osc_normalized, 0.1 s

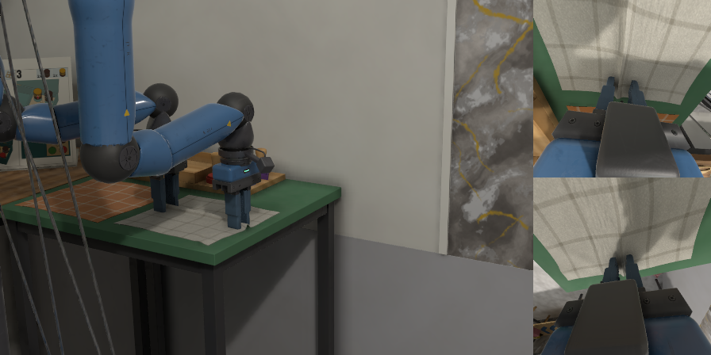R 372 -247 813, 0 -1 -100, 100 -8 0, 17. L 390 -46 814, 0 0 -100, -100 8 0, 28. Base. Camera -964 -1186 1360, 81 53 -27, 54 -84 -2

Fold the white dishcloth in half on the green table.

[-0.002, 0.001, 0.000, 0.000, 0.000, 0.000, 0.81, -0.001, -0.003, 0.000, 0.000, -0.004, -0.001, 0.61, 0.000, 0.000, 0.000]
